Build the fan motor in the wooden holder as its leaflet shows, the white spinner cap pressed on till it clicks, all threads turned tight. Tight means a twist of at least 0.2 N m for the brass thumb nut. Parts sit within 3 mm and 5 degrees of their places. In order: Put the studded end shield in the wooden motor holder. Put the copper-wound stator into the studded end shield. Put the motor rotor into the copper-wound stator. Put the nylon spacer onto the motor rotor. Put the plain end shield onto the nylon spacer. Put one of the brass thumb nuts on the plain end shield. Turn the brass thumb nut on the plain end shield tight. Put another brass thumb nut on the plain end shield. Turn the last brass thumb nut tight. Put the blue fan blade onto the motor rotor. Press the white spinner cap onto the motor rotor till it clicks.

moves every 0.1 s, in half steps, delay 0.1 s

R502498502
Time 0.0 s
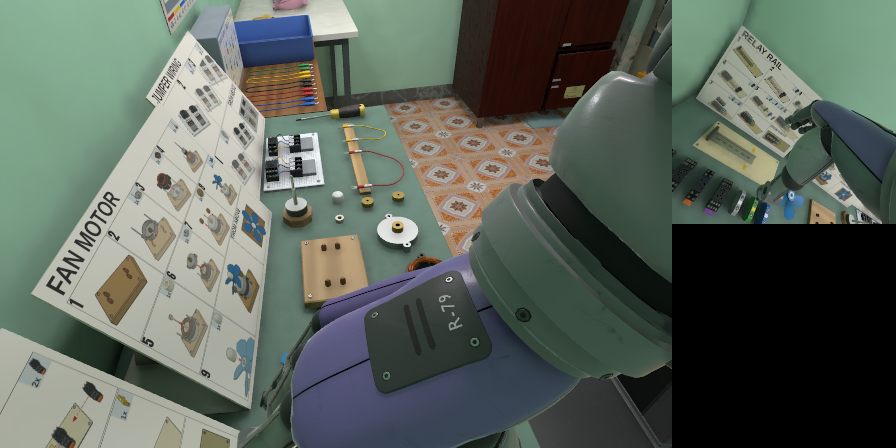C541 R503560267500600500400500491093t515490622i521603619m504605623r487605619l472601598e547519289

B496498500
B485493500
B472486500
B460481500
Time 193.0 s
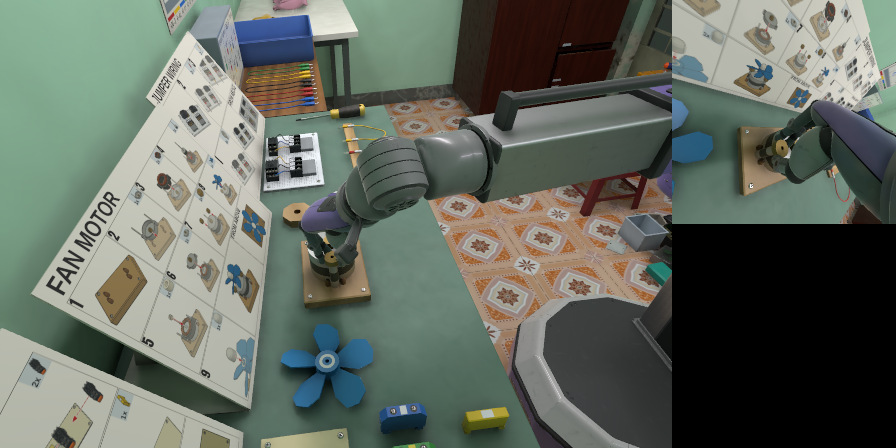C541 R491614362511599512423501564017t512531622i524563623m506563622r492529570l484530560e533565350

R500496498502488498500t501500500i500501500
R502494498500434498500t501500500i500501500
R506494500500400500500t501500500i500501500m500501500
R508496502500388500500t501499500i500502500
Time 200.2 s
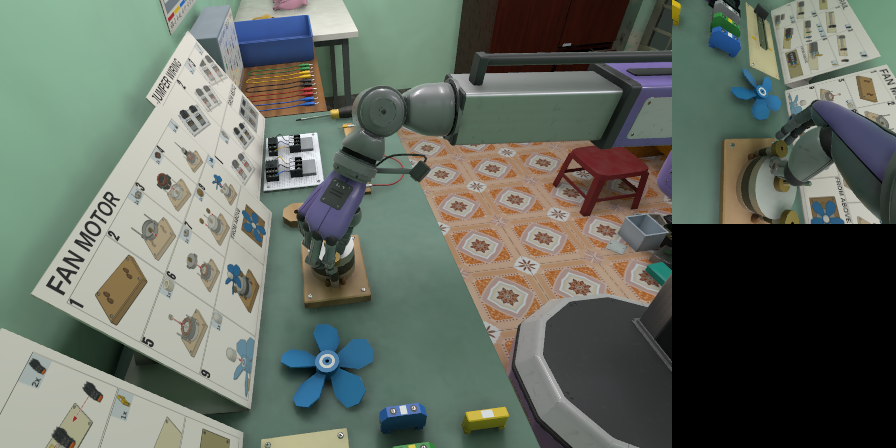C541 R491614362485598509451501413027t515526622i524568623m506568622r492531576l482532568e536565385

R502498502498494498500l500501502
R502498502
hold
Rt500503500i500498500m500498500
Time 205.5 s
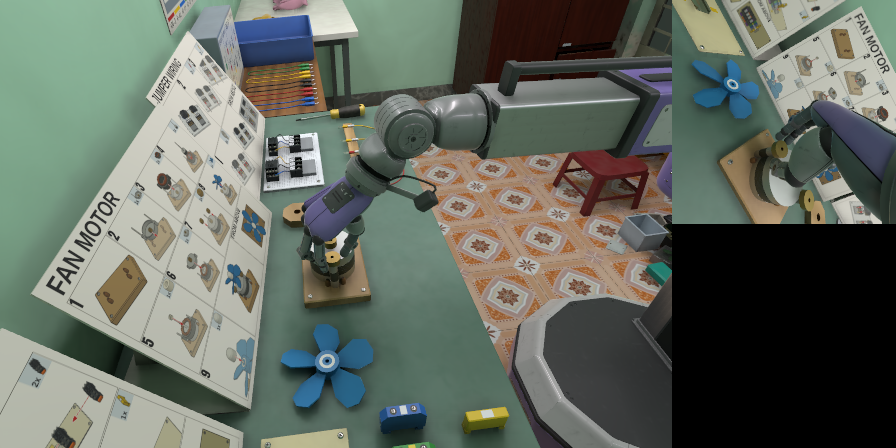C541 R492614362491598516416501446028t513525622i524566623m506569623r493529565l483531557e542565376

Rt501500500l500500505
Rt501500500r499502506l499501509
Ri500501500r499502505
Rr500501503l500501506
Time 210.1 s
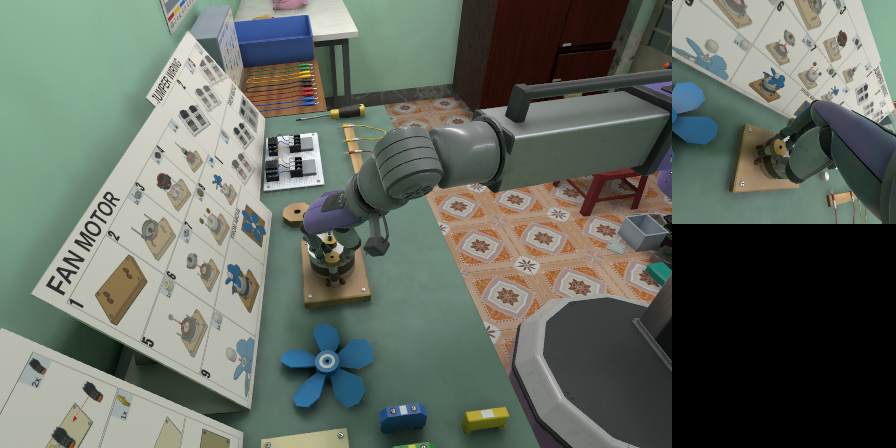C541 R491614363504599516406499533014t512532622i524563623m505559621r492529564l483531556e541566357

R500498498500500498500t511518493i498489497m500498499
R500498496500494498500t503505499i499497500m500499500r500500499
R500496496500464498500t500499500i500501500m500501500r500500501l500500501
R502496496500432498500r499500500l500500499
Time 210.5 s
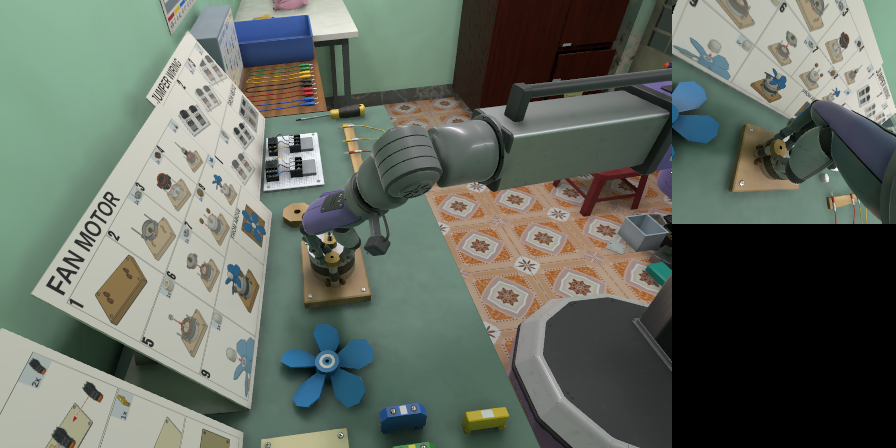C541 R491614363505599517404500529016t511531622i524563623m505559622r492529564l483531556e541566357

R504496498500414500500t501500500i500501500m500501500r500500499l500500499
R504496500500410502500t500500499i500501500m500501499r500500499l501500500
R506498502498410502500t500498499i500504500m500502499l500500501
R506500502498414500500t501494500i500507500m501508500r500500503l500500502
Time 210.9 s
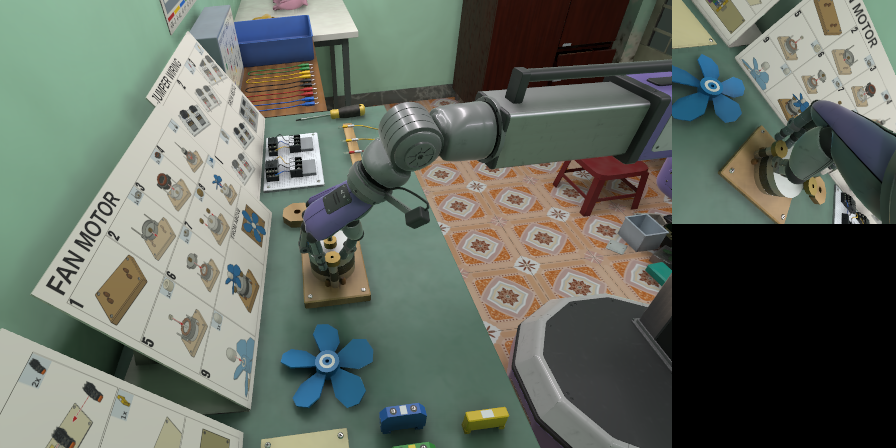C541 R491614362495598518405500470020t512528622i524565623m505562622r492529564l483531556e544565369

R504498502498446500500t503494500i500505500m501509501r500501507l500500508
R502498502498478500500t503497500m501508501r500501506l500501511
R502498502498496500500t502500500m501502501r500500506l500501507
Rr499501507
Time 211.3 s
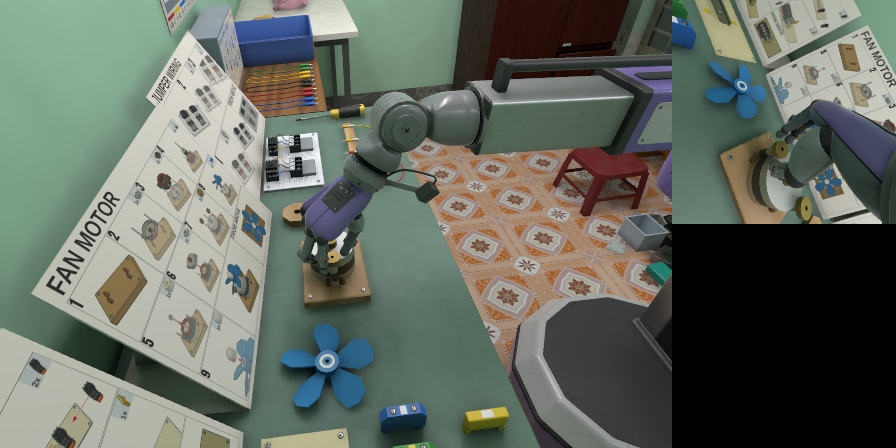C541 R492614362490598514419500441033t514523622i524570623m506572623r492530571l482531564e542566378

Rm500498500r499502506l500501502
Rt501504500i499494500m500498500l500501506
Rt500507500i499492500m500495500
Rt500510500i500492499m500492500r500500501
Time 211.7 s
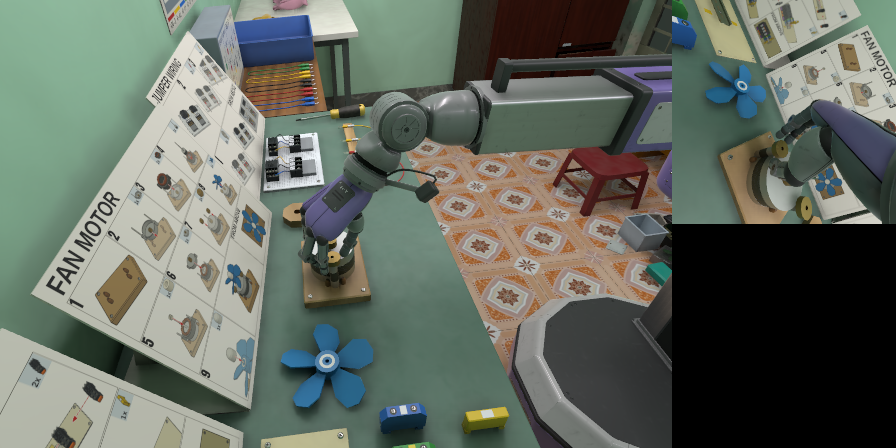C541 R492614362490598514419500441028t515526622i524568623m506570623r491531577l482532568e542566378

Rt500504500i500494499m500495500
Rt500498500i500499500m500495500
Rt501508497i499496499m500497498r500500499
Rt502522492i498490498m499491496r500499496l501500497
Rt504534485i497483495m499486493l501499496
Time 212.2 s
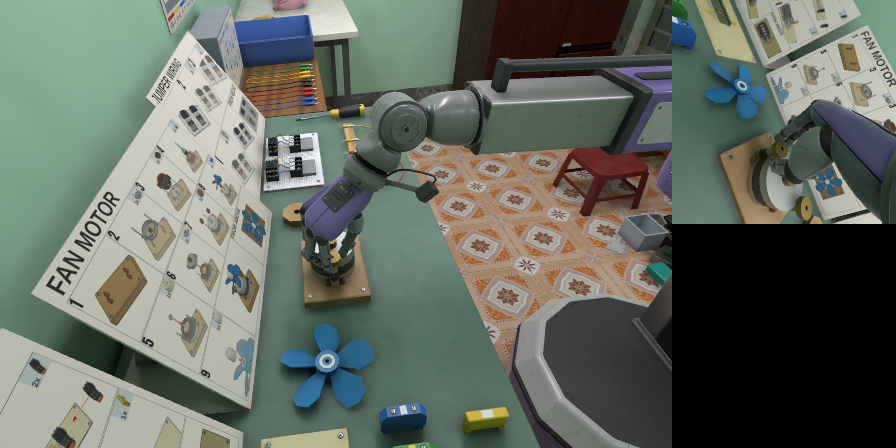C541 R492614362490598514419500441020t515529622i524563623m506564623r491532579l482532570e542566378

Rt504535483i497482495m499484493r500499496l502499496
Rt504534483i497481494m500483493r500499496l502499496
R500498502500508500500r500499496l501500496
R500498502500524500500r500499496l501499496
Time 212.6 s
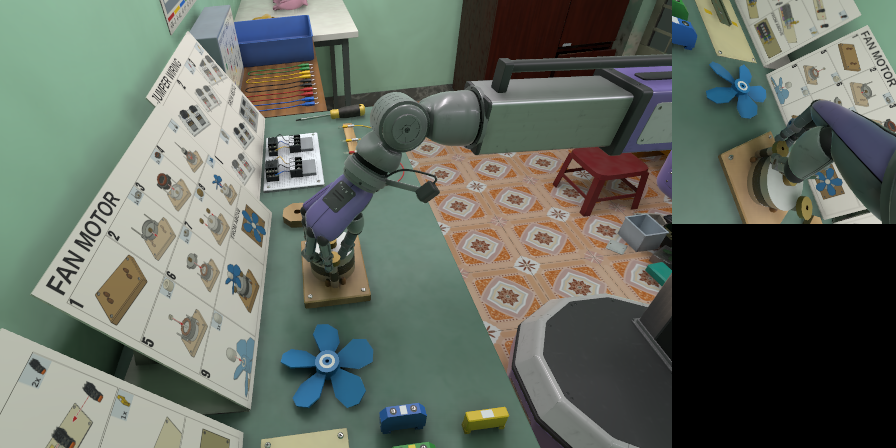C541 R492614362490598514419500441016t516531622i523562623m507563623r491530574l484531565e542566378

R500498502500538500500t503532484i498483494m498484492r500499496l501499496
R498498502500544500500t503529486i498485495m498485493r500499496l501500496
R498498502500544500500t504526488i498488496m498487494r500499496l500500497
R498498504500544500500t506526489i498489497r500499496
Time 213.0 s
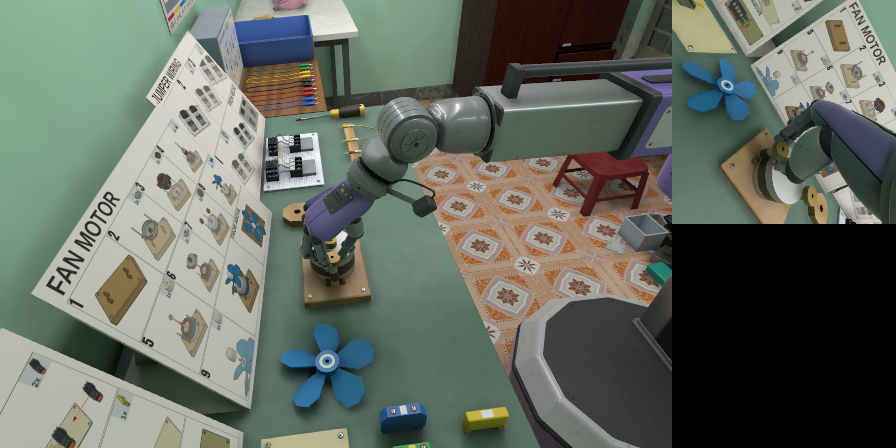C541 R492614362494599516407500464016t512531622i524560622m507564623r492529570l484530559e544566373

R498496506500544500500t509529487i498489497m498485493r500500496l500500498
R498496506502544500500t511530486i498489497m498484493r500500496
R500496506502538500500
R500496504502528500500t512526489i497491497m499487494r500500497
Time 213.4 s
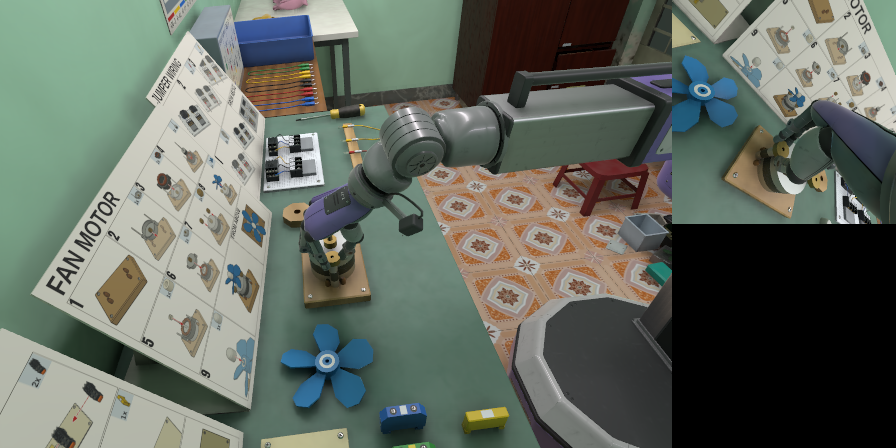C541 R491614362499599517400500494015t509531621i525559622m506564623r492529566l483530557e544566366

R500496506502518500500t512521492i497494498m499490496r500500497
R500496506500516500500t513516495i498496499m499492497
R500496506500516500500t513515495i498497499
R500498506502516500500t513523491i497493498m500487495r500501498l500501502
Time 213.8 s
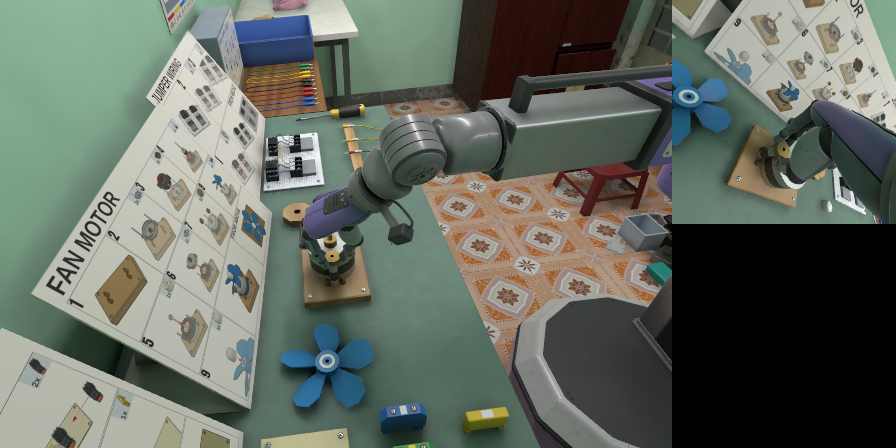C541 R491614362501599517400500507016t510531622i525559622m506564623r492528565l483530556e543566362

R500498506502516500500t512527489i497490497m500485494
R500498506500516500500t512530486i497488496m500484493l500500501
R500498506500516500500t513534483i496485495m499481491
R500498506500516500500
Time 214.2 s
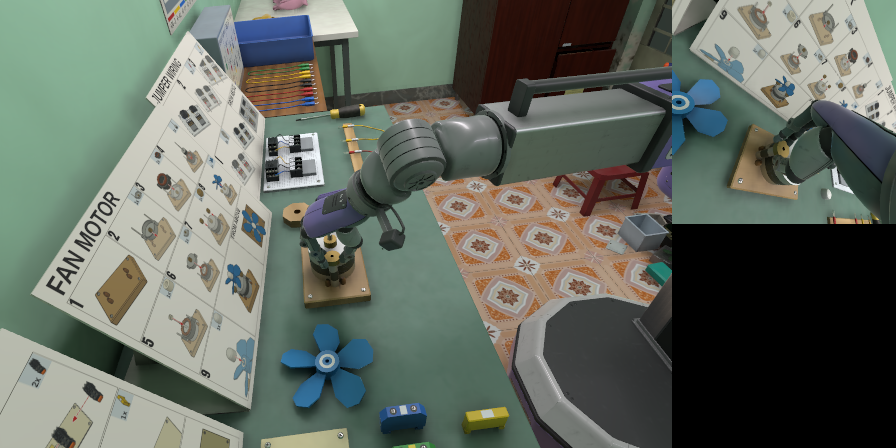C541 R491614362503599517401500517015t512531622i525559622m506564623r492529564l483531557e542566360

R500498504500516500500
R500498506502516500500t514533483m500482491
R500496506502512500500t514532484i497487495m500483492
Rt514531485i497487496m500484492
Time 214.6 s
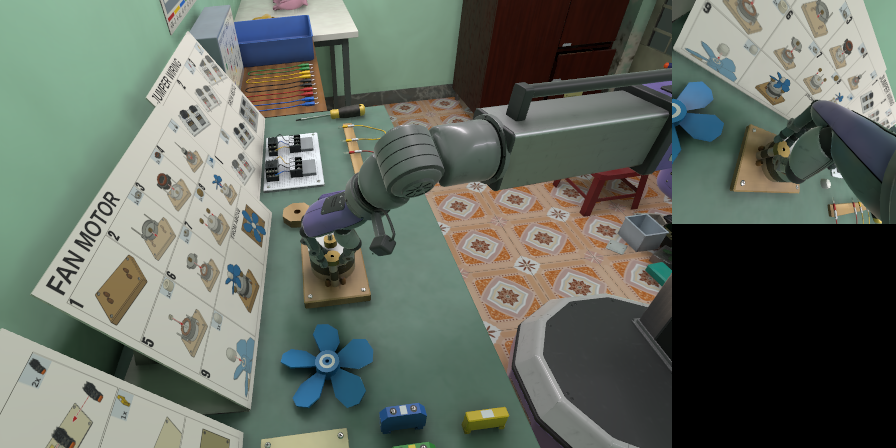C541 R491614362504599517404500527015t512531622i524559622m505564623r492529564l483531557e541566357

R500496506500504500500t514530485
Rt514530486i497488496m500484493
Rt514529486m500485493
R502498502500500500500t514526489i497490497m500488495
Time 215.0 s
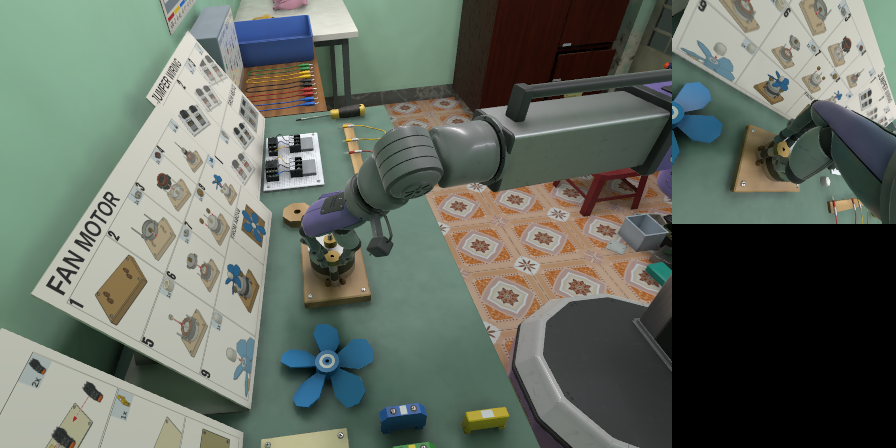C541 R491614362504599516404500529015t512531622i524559622m505563623r492529564l483531557e541566357

hold
hold
Rm501487494
R502498502500500500500
hold
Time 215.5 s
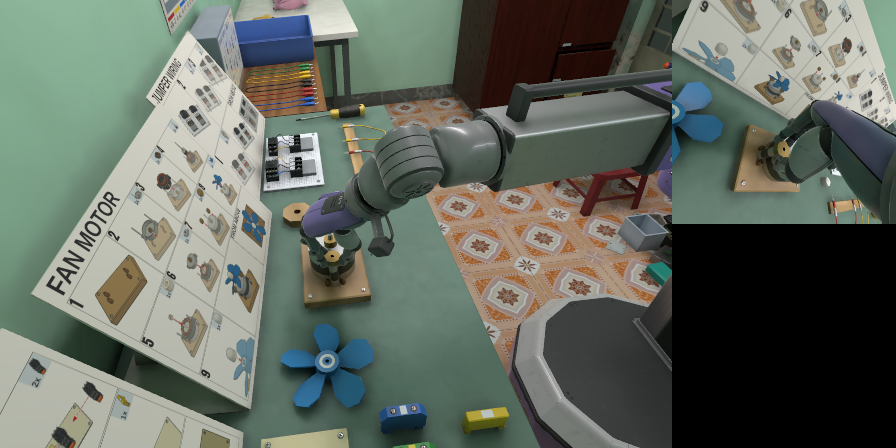C541 R491614362504599516404500528016t513531622i524560622m505564623r492529564l483531557e541566357

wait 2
Rt513524490
Rt507512497i499495499m500493498r500500499
Rt500499500i500501500m500501500r500500501
Rr499500500
Rr500500499
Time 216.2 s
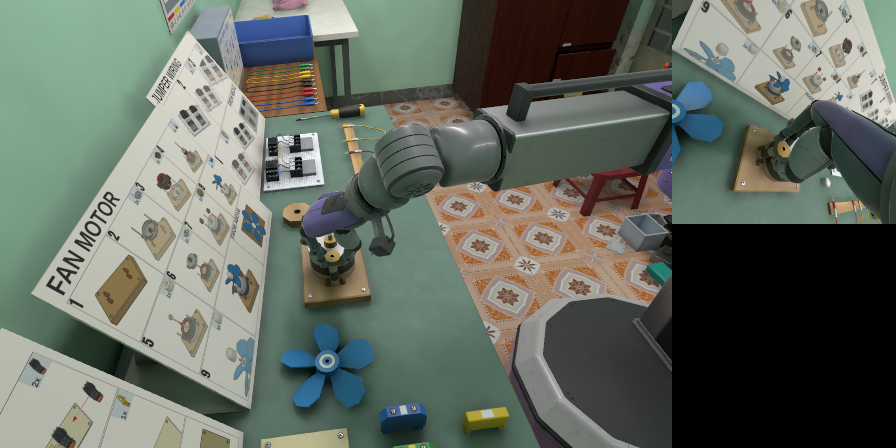C541 R491614362504599516404500527017t513530622i524560622m506565623r492529564l483531557e541566357

Rt501500499i500501500m500500499r500500499
Rt501499500i500502500m500501500
Rt501495500i500507500m500505500r500500501l500500501
Rt502492500i500512500m500508500r499501505l500501505
Rt502495500i499511499r499501506l500499507
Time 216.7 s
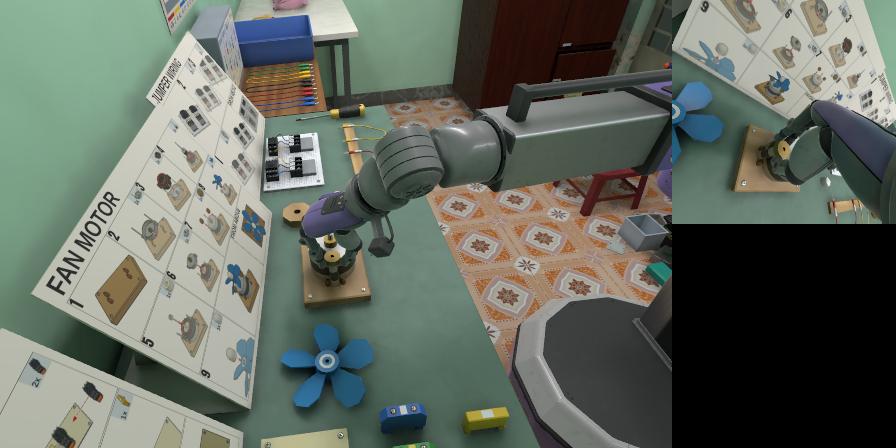C541 R491614362504599516404500528023t513528622i524564623m506568623r492529565l483531557e541566357

Rt501498500i499504499m500502499l500501509
Rt501501500m500498500r500501503l500500504
Rm500497500r500501503l500501503
R500488504500502500500r500501503l500501502
